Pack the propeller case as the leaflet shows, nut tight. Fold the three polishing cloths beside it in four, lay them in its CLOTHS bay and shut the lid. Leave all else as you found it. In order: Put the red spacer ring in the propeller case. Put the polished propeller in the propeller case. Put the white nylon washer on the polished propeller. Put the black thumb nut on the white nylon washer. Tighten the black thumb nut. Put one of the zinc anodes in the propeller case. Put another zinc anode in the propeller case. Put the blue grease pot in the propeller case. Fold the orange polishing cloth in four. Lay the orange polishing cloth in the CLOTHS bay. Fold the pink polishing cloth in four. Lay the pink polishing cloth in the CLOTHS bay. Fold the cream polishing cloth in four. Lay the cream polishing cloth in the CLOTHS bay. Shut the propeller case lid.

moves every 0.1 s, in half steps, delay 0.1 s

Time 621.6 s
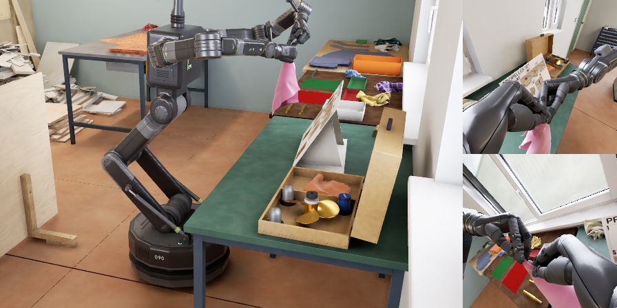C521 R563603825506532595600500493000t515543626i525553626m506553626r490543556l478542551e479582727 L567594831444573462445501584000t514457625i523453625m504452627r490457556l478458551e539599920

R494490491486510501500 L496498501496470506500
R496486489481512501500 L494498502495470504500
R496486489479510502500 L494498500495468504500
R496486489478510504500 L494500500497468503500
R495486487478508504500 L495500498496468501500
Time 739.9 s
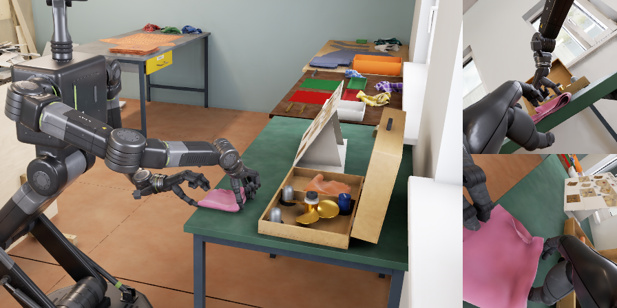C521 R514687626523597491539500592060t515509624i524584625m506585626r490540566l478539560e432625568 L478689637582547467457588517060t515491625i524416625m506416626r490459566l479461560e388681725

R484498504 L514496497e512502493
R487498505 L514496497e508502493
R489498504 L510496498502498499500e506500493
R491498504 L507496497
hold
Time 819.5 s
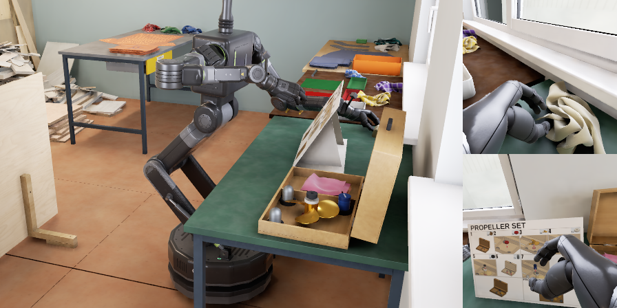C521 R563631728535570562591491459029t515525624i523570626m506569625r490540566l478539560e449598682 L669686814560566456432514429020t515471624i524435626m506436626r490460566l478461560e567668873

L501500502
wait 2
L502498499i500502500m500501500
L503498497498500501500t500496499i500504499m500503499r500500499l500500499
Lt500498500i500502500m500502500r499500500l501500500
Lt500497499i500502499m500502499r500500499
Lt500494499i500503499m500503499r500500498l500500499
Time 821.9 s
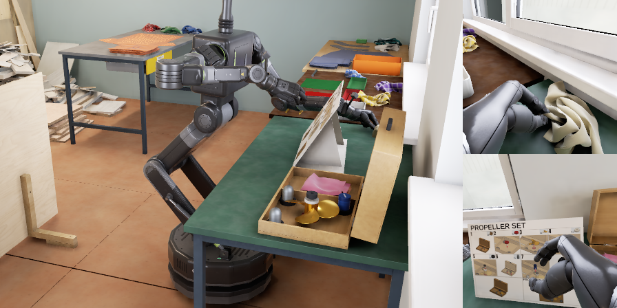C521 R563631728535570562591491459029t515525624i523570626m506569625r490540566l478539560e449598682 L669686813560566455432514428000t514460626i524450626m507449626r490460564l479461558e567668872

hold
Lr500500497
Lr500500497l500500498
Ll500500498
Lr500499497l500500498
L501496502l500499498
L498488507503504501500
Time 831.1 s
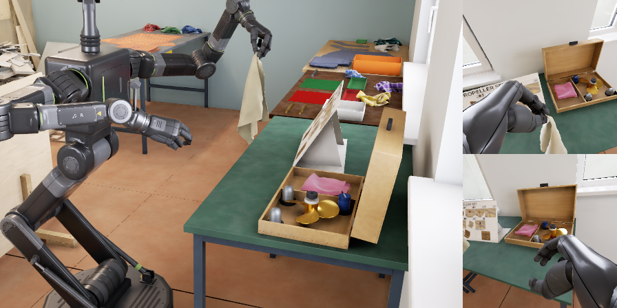C521 R462631608526570566596491472029t515525624i523570626m506569625r490540566l478539560e356598547 L525587720488587451403500523000t514458625i524450626m508450626r490457556l478458551e471609779

B497456501
B498461501
B498467501
B498473501
B498480501
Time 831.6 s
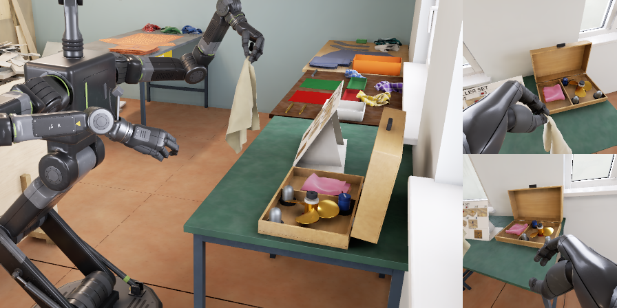C521 R454631587525570567596491473029t515525624i523570626m506569625r490540566l478539560e349598525 L517587700489587451403500523000t514458625i524450626m508450626r490457556l478458551e463609758

B499487501
B500493500
hold
hold
hold
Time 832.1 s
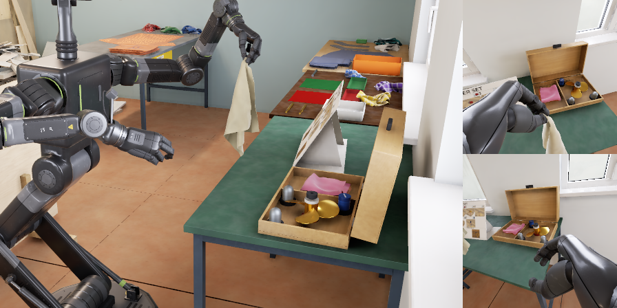C521 R452631582525570567596491473029t515525624i523570626m506569625r490540566l478539560e348598519 L515588694489587451403500523000t514458625i524450626m508450626r490457556l478458551e460609752

hold
hold
hold
hold
hold
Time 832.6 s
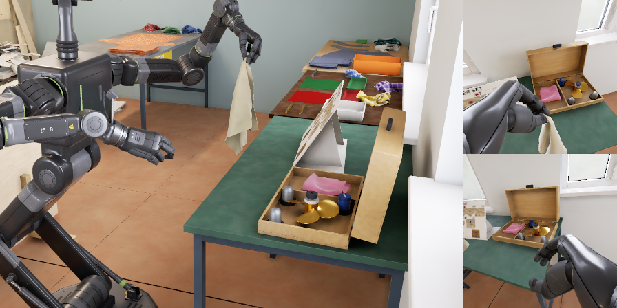C521 R453631582525570566596491473029t515525624i523570626m506569625r490540566l478539560e347598519 L515588694489587451403500523000t514458625i524450626m508450626r490457556l478458551e460609752

hold
hold
hold
hold
hold
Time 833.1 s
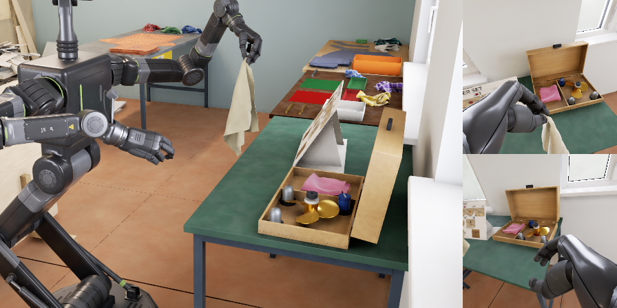C521 R453631582525570566596491473029t515525624i523570626m506569625r490540566l478539560e347598519 L515588694489587451403500523000t514458625i524450626m508450626r490457556l478458551e460609752

hold
hold
hold
hold
hold
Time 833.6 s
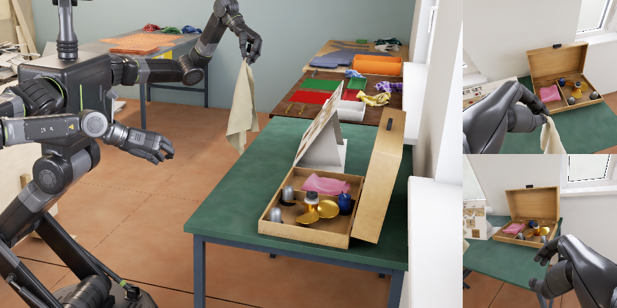C521 R453631582525570566596491473029t515525624i523570626m506569625r490540566l478539560e347598519 L515588694489587451403500523000t514458625i524450626m508450626r490457556l478458551e460609752

hold
hold
hold
hold
hold
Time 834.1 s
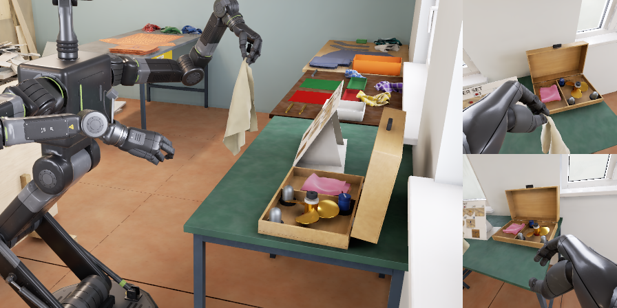C521 R453631582525570566596491473029t515525624i523570626m506569625r490540566l478539560e347598519 L515588694489587451403500523000t514458625i524450626m508450626r490457556l478458551e460609752

hold
hold
hold
hold
hold
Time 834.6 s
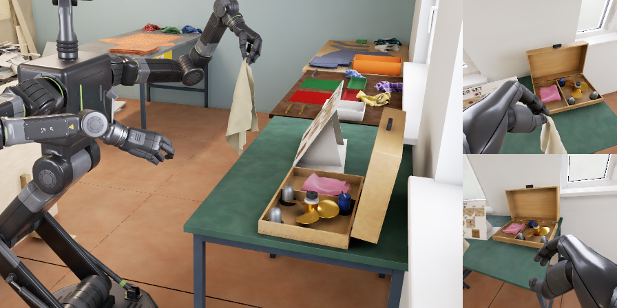C521 R453631582525570566596491473029t515525624i523570626m506569625r490540566l478539560e347598519 L515588694489587451403500523000t514458625i524450626m508450626r490457556l478458551e460609752

hold
hold
hold
hold
hold
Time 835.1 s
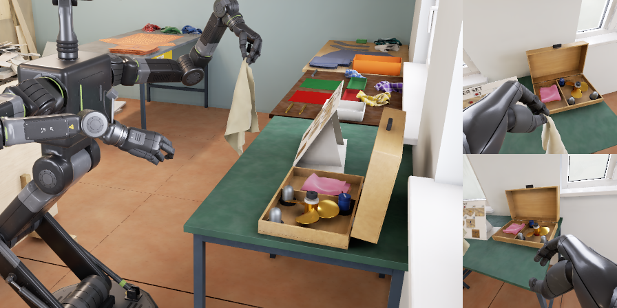C521 R453631582525570566596491473029t515525624i523570626m506569625r490540566l478539560e347598519 L515588694489587451403500523000t514458625i524450626m508450626r490457556l478458551e460609752

hold
hold
hold
hold
R505492502 L496498491
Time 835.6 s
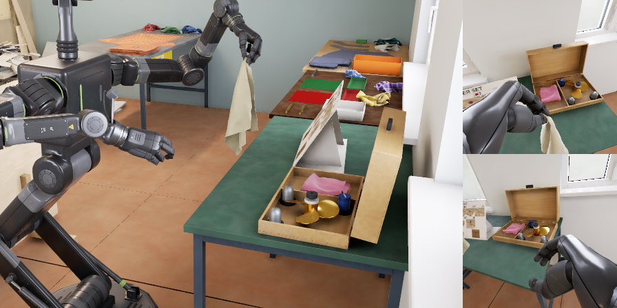C521 R453631582525570566596491473029t515525624i523570626m506569625r490540566l478539560e347598519 L515588694489587451403500523000t514458625i524450626m508450626r490457556l478458551e460609752

R512486504502500499500 L494500479
R520478507 L490500465
R526474507503500501500e531474496 L488500458500502500500
R529470508504500500500e533480498 L486500454
R527470509504500500500e532486498 L486500454
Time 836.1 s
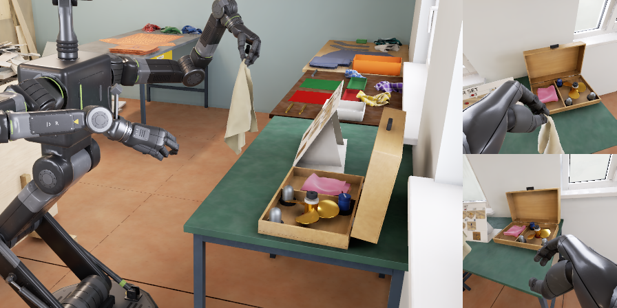C521 R456627583525570567596492473029t515525624i523570626m506569625r490540566l478539560e352593519 L514588688488587451403500523000t514458625i524450626m508450626r490457556l478458551e462610750

R527470509504500500500e530482499 L486500454
R528470511504500500500e532482500 L486500454
R528468511e532488500 L486500454500502500500
R527470509504500500500e531484503 L486500454
R527470509e529484502 L484500455
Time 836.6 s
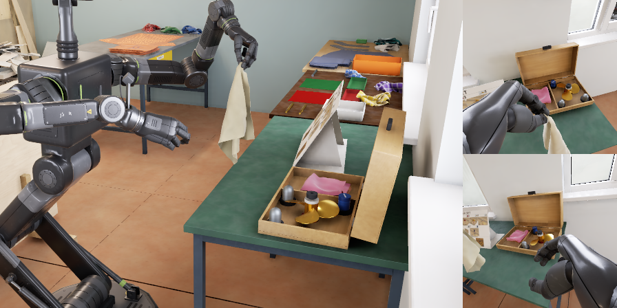C521 R464620586525567570596493473029t515525624i523570626m506569625r490540566l478539560e360590519 L510588676488587451403500524000t514458625i524450626m508450626r490457556l478458551e465610744

R527470509504500499500e530478505 L484500455
R526470511504500499500e530482505 L485500456
R527470513504500500500e530480505 L486500454500502500500
R526474516504500500500e531478507 L486500454
R524476518506502500500 L486500454
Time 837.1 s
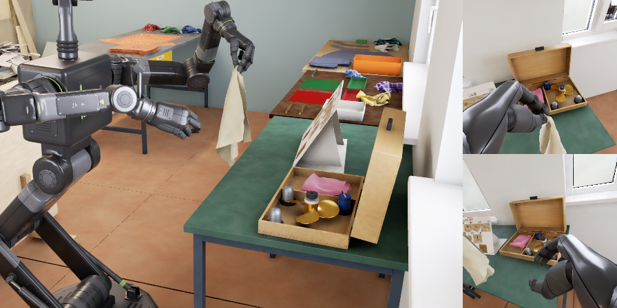C521 R471613588524565572596495473029t515525624i523570626m506569625r490540566l478539560e367585520 L507589665488587452403500524000t514458625i524450626m508450626r490457556l478458551e468609738

R524478523506504500500 L485500456
R524478527506504500500 L484498455
R524480529506504500500 L484498455499502498500
R524480527506504500500 L485500456
R524482527506504500500 L485500456
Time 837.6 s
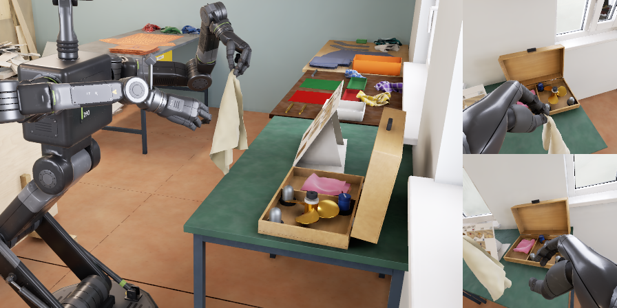C521 R478608594526561575595496470029t515525624i523570626m506569625r490540566l478539560e375579522 L504589653487587452403500525000t514458625i524450626m508450626r490457556l478458551e471609730

R523482530508504499500 L484500455498502501500
R523482530509504501500 L484498455
R522482528507504502500 L484500455
R521482526506504500500 L486498458
R518484525506504500500 L488500464
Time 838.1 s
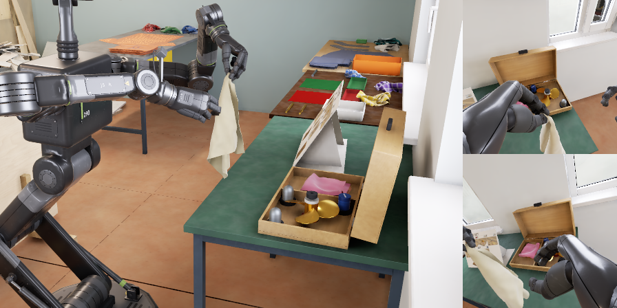C521 R484604601528556578594499467029t515525624i523570626m506569625r490540566l478539560e383575525 L500590641487586452404500527000t514458625i524450626m508450626r490457556l478458551e473608722

R514486520 L489500472
R510490515504502499500e514488509 L493498481
R503494507502502499500e507492506 L496498491
L497498497500502500500
hold
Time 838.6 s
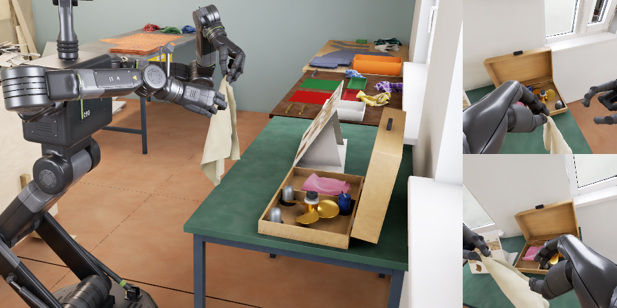C521 R488601604530553580594500465029t515525624i523570626m506569625r490540566l478539560e388573527 L499590634487586451404500527000t514458625i524450626m508450626r490457556l478458551e474607717

R499498503
R499498503
hold
hold
R494496502 L497496503
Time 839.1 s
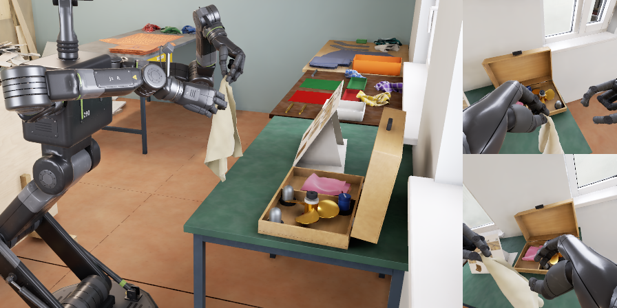C521 R488601605530553579594500465029t515525624i523570626m506569625r490540566l478539560e388573527 L499590634486586452404500527000t514458625i524450626m508450626r490457556l478458551e474607717

L495496504
hold
hold
hold
hold
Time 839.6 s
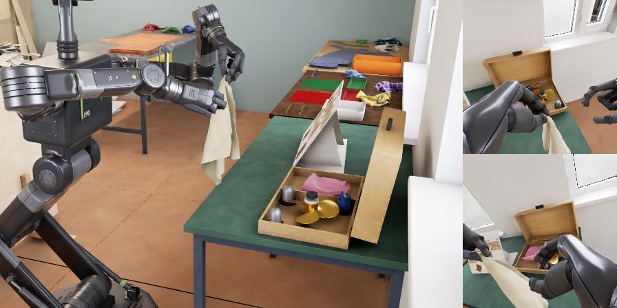C521 R487601605530553579594500465029t515525624i523570626m506569625r490540566l478539560e387573527 L498590634486586452404500527000t514458625i524450626m508450626r490457556l478458551e474607717

hold
hold
hold
hold
hold
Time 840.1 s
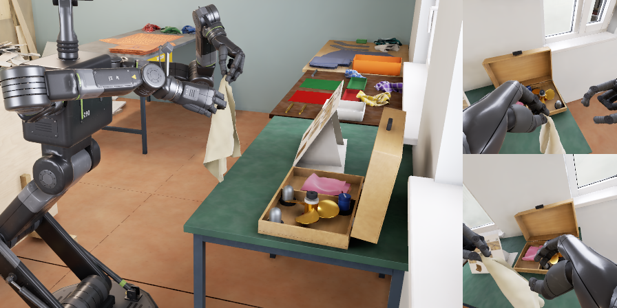C521 R487601605530553579594500465029t515525624i523570626m506569625r490540566l478539560e388573527 L498590634486586452404500527000t514458625i524450626m508450626r490457556l478458551e474607717

hold
hold
hold
hold
hold
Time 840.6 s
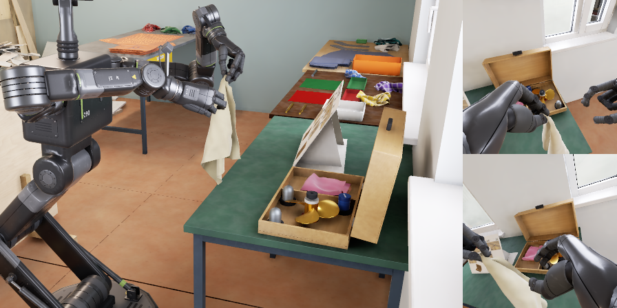C521 R487601605530553579594500465029t515525624i523570626m506569625r490540566l478539560e388573527 L498590634486586452404500527000t514458625i524450626m508450626r490457556l478458551e474607717

hold
hold
hold
hold
hold
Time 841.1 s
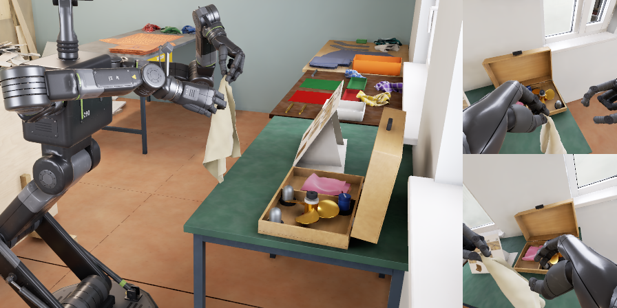C521 R487601605530553579594500465029t515525624i523570626m506569625r490540566l478539560e388573527 L498590634486586452404500527000t514458625i524450626m508450626r490457556l478458551e474607717

hold
hold
hold
hold
hold
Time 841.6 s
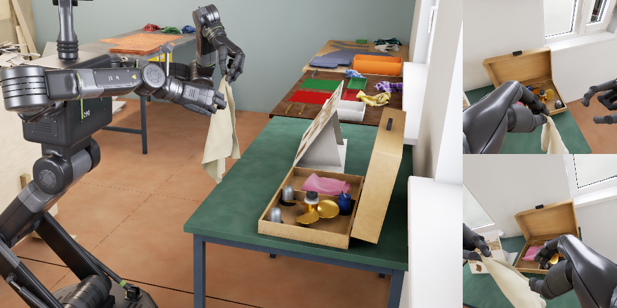C521 R487601605530553579594500465029t515525624i523570626m506569625r490540566l478539560e388573527 L498590634486586452404500527000t514458625i524450626m508450626r490457556l478458551e474607717

hold
hold
hold
hold
hold
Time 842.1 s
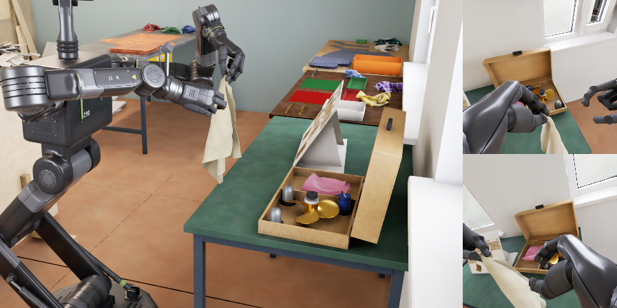C521 R487601605530553579594500465029t515525624i523570626m506569625r490540566l478539560e388573527 L498590634486586452404500527000t514458625i524450626m508450626r490457556l478458551e474607717

hold
hold
R496498501502504499500 L500498500500494500500
R494500502504508499500 L499498498500490500500
R491502504505512496500 L500498494500484500500
R489502504507516495500 L499498492500480500500
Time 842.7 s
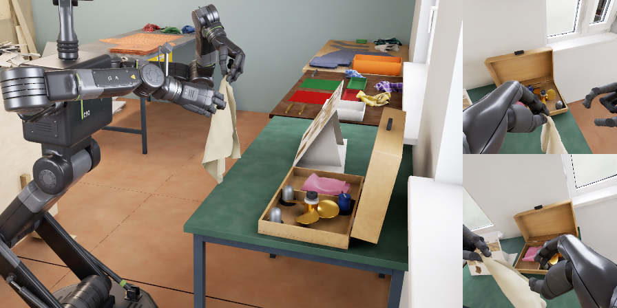C521 R487601605532552579593500462029t515525624i523570626m506569625r490540566l478539560e387574527 L499590634488586451403500524000t514458625i524450626m508450626r490457556l478458551e474607717

R491502504507518495500 L500498489502478499500
R491502506509518494500 L500498489502478499500
R491502506509518494500 L501498491500478500500e501476497
R491500506509518494500 L501498491499478498500e500468506
R491500506507518495500 L500496494499476498500e500462504
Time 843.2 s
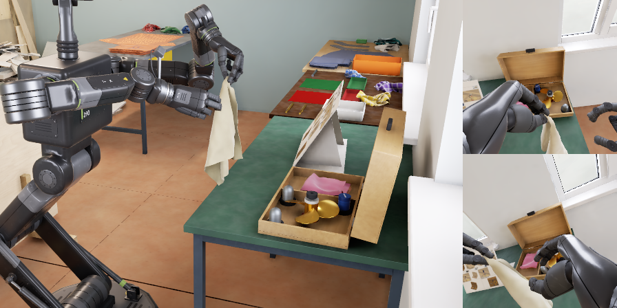C521 R486602605546545577586499449029t515525624i523570626m506569625r490540566l478539560e388580525 L499590631497587450400500506000t515458625i524450626m508450626r490457556l478458551e474604714

R491500506507518495500 L499498492500476500500e499464498
R491502506507518495500 L501498491500478500500e500472494
R491502506509516494500 L501498491500478500500e499470487
R494502507509516494500 L501498491500478500500e498466490
R495502509506518493500 L501498491500478500500e496458491
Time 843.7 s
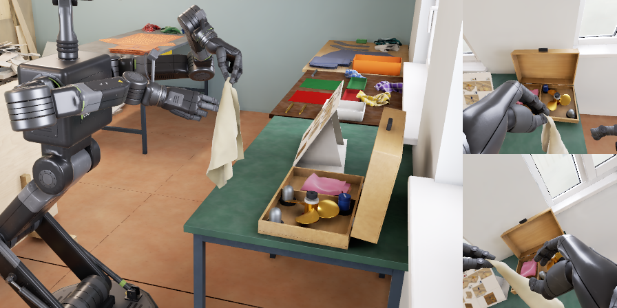C521 R484602606559538571577499436029t515525624i523570626m506569625r490540566l478539560e390584525 L500590628507587451401500486000t515458625i524450626m508450626r490457556l478458551e474595713

R497500510506518493500e530516510 L501498491500478500500e494458491
R499500509506518493500e534524510 L501498491500478500500e495460487
R502500510506518493500e537524513 L500498489500478500500e492458486
R502502510505518491500e538524515 L500498489500478500500e491456482
R504500511505516491500e540524519 L500496489500478500500e490456480
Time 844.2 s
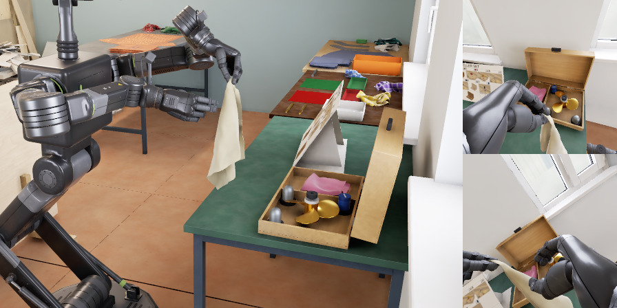C521 R485603607571531563566499425029t515525624i523570626m506569625r490540566l478539560e398589527 L501590626516587453405500467000t515458625i524450626m508451626r490457556l478458551e473585710

R504502511505516491500e540524521 L501498491500478500500e490460480
R504500511505518491500e541524522 L501498491500478500500e487462479
R504500511505518491500e543524526 L501498491500478500500e486460475
R503500512505518491500e543532526 L499498492500478500500e485460474
R504502511505518491500e541540529 L501496491500478500500e483462474
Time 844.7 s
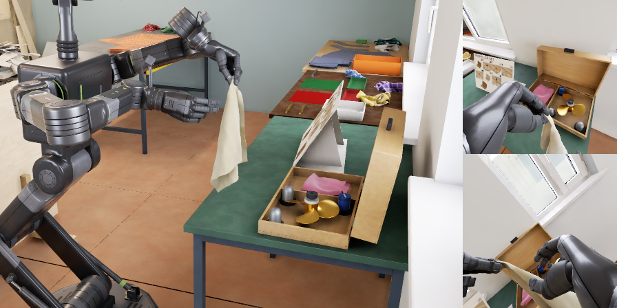C521 R487603608582522553555499416029t515525624i523570626m506569625r490540566l478539560e408594532 L502590623525587457414500450000t515458625i524450626m508451626r490457556l478458551e470575705

R504500509506516493500e539542528 L501496491500480500500e486466471
R504500509506514493500e532536526 L499498492500482500500e487474473
R501500508504512494500e526526522 L500498494500484500500e489480478
R500500506502508495500e518518519 L499498496500490500500
R500500504 L500498500500494500500
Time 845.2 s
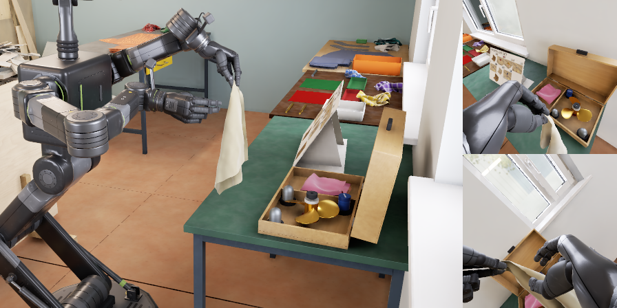C521 R488603610589515543543500410029t515525624i523570626m506569625r490540566l478539560e417603539 L503590620532587462423500436000t515458625i524450626m508451626r490457556l478458551e466567699

R500498504500502500500
hold
hold
hold
hold
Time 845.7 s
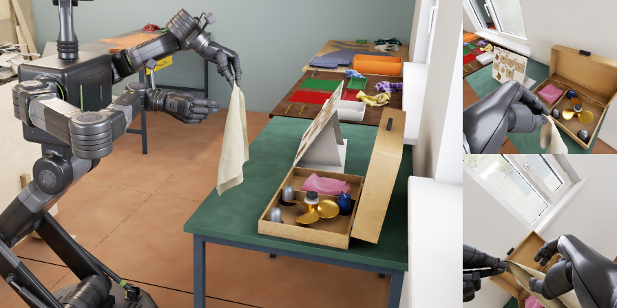C521 R488603610590514541541500409029t515525624i523570626m506569625r490540566l478539560e418604540 L503590620533587463425500434000t515458625i524450626m508451626r490457556l478458551e466566697

hold
hold
hold
hold
hold
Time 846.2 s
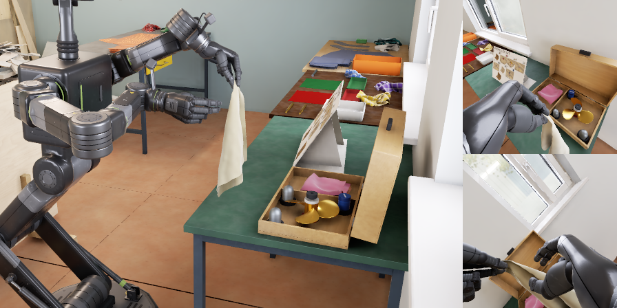C521 R488603610590514541541500409029t515525624i523570626m506569625r490540566l478539560e418604540 L503590620533587463425500434000t515458625i524450626m508451626r490457556l478458551e466567697

hold
hold
hold
hold
hold
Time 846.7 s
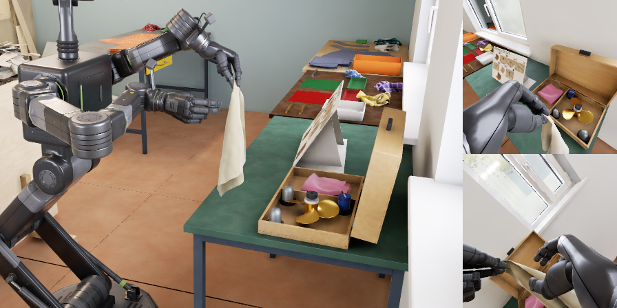C521 R488603610590514541541500409029t515525624i523570626m506569625r490540566l478539560e418604540 L503590620533587463425500434000t515458625i524450626m508451626r490457556l478458551e466567697

hold
hold
hold
hold
hold
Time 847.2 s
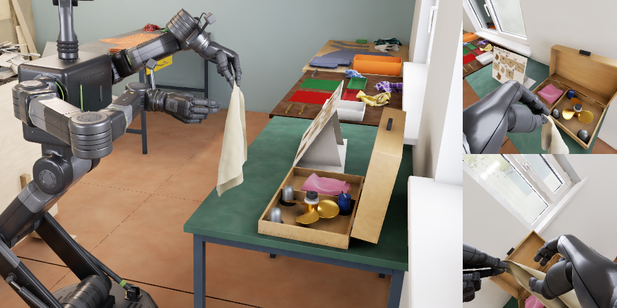C521 R488603610590514541541500409029t515525624i523570626m506569625r490540566l478539560e418604540 L503590620533587463425500434000t515458625i524450626m508451626r490457556l478458551e466567697

hold
hold
hold
hold
hold
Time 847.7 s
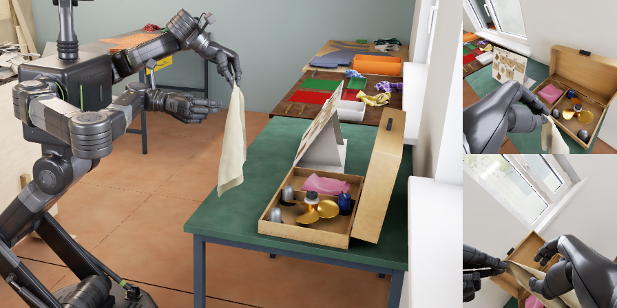C521 R488603610590514541541500409029t515525624i523570626m506569625r490540566l478539560e418604540 L503590620533587463425500434000t515458625i524450626m508451626r490457556l478458551e466567697

hold
R503498501e500508500
R507498502e500516500 Le497494503
R514496503500498500500e501518502
R519496503498498501500e501516504
R521498505499498503500e503516503
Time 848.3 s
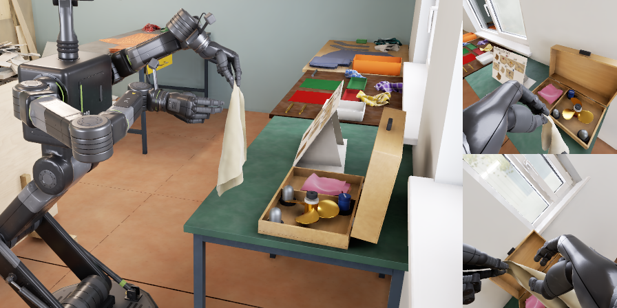C521 R490603610590514541542500409029t515525624i523570626m506569625r490540566l478539560e418606540 L503590620533587463425500434000t515458625i524450626m508451626r490457556l478458551e466566697

R521498505499496503500e502516506
R521498505e501518504
R520496503498498501500e502516506
R519496503498498501500e502518506
R520498501e502518506
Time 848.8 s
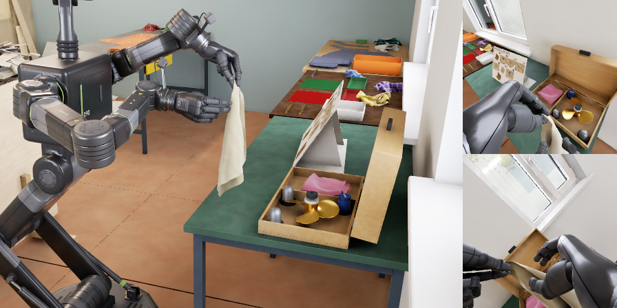C521 R496603611589517543544500410029t515525624i523570626m506569625r490540566l478539560e419610542 L503590620533587463425500434000t515458625i524450626m508451626r490457556l478458551e466565697

R520498501e505516507
R520498501e505516507
R520496501e506518509
R519496499500500500500e503518507
R517500500e503520507
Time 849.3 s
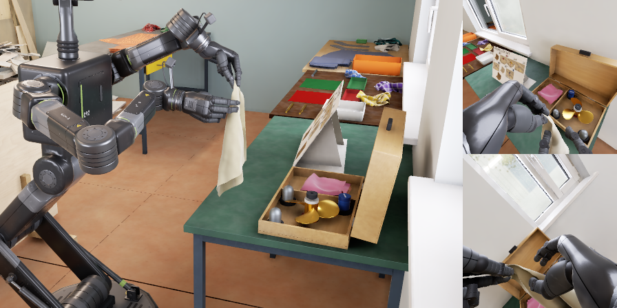C521 R502603610588517544544500410029t515525624i523570626m506569625r490540566l478539560e420614543 L504590620533587463425500434000t515458625i524450626m508451626r490457556l478458551e466566697

R516496498e503518507
R513498499e503516507
R509498501e501516508
Re500512506
hold
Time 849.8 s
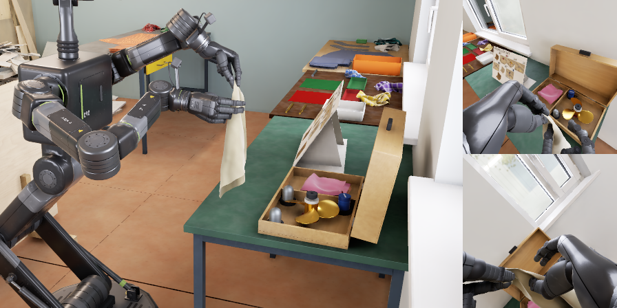C521 R506603610588517544544500410029t515525624i523570626m506569625r490540566l478539560e420619545 L503590620533587463425500434000t515458625i524450626m508451626r490457556l478458551e466566697

hold
hold
hold
hold
hold
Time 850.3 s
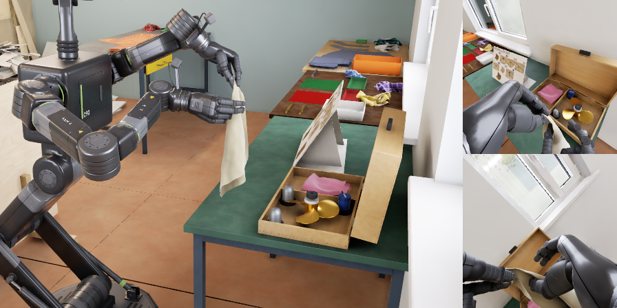C521 R506603610588517544544500410029t515525624i523570626m506569625r490540566l478539560e420619546 L503590620533587463425500434000t515458625i524450626m508451626r490457556l478458551e466566697

hold
hold
hold
hold
hold
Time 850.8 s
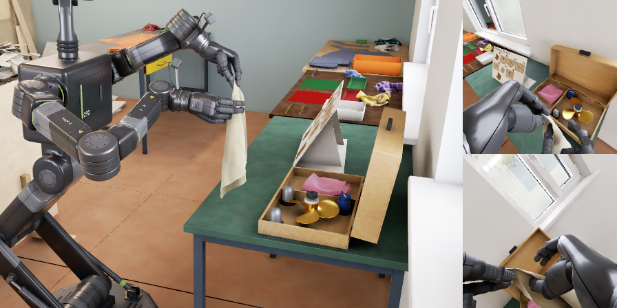C521 R506603610588517544544500410029t515525624i523570626m506569625r490540566l478539560e420619546 L503590620533587463425500434000t515458625i524450626m508451626r490457556l478458551e466566697

hold
hold
hold
hold
hold
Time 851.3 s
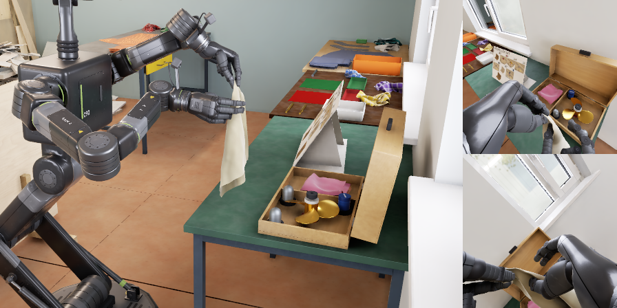C521 R506603610588517544544500410029t515525624i523570626m506569625r490540566l478539560e420619546 L503590620533587463425500434000t515458625i524450626m508451626r490457556l478458551e466566697

hold
hold
hold
hold
R500498500t500501500i500498500m500498500
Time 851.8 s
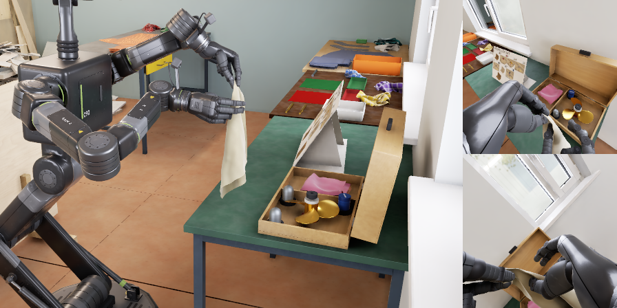C521 R506603610588517544544500410029t515525624i523570626m506569625r490540566l478539560e420619545 L503590620533587463425500434000t515458625i524450626m508451626r490457556l478458551e466566697

R499496498t500505499i500497499r500500499l501500499e498512501
R499496496t500503500i500497500r501500500l501500500e497520503
R499496496i500499500r500500499e498520505
Rt500505499i500497500m500498499l500500499e496512501
R497496499t500503500i500496500m500495500r499500500l499500500
